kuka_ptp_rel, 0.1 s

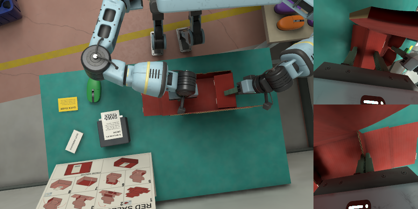R joints 139 26 -98 104 -88 83 -101, 525 -84 849, 16 0 -99, -3 -100 0, 2. L joints 133 49 -91 105 -69 64 -127, 533 130 880, 7 -53 -84, -3 -85 53, 49. Torso joints 271. Base. Camera 603 -208 1869, -6 2 -100, 13 99 1

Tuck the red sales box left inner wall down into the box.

R: GRIP(0.3)
L: PTP_REL {A1 1.37, A2 -1.21, A3 -1.13, A4 1.15, A5 -3.76, A6 0.67, A7 3.47}
L: GRIP(48.8)
